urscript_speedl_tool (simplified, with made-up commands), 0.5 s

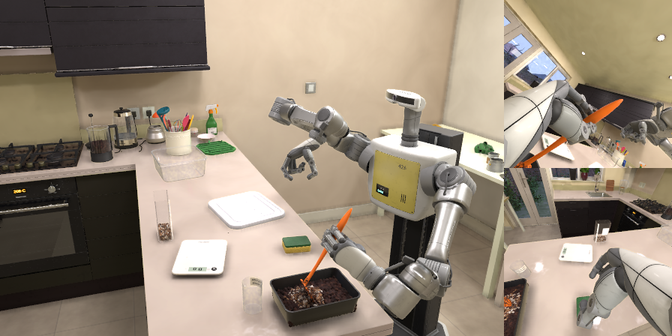R 158 519 1318, 1 88 -48, -95 17 28, 30, tips 14 19 122, 16 83 123, 7 47 80, -11 43 71. L 225 558 1011, -21 -6 98, 80 56 20, 7, tips 16 -37 133, 24 -61 135, 6 -60 135, -11 -60 131. Base. Camera 791, -1 34 94, 100 2 0

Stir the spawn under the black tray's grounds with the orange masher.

right: speedl(in_tool([0.000, 0.001, 0.000, 0.00, 0.00, 0.00]), a=5)
right: rq_move(180)
right: set_thumb([0.000, 0.000, 0.000])
right: set_index([0.000, 0.000, 0.000])
right: set_middle([0.000, 0.000, 0.000])
right: set_ring([0.000, 0.000, 0.000])
left: speedl(in_tool([-0.037, -0.031, 0.032, 0.00, 0.00, 0.00]), a=5)
left: rq_move(255)
left: set_thumb([0.000, 0.000, 0.000])
left: set_index([0.001, -0.003, 0.002])
left: set_middle([0.000, 0.000, 0.000])
left: set_ring([0.000, 0.000, 0.000])
set_base([0.000, 0.000, 0.000])
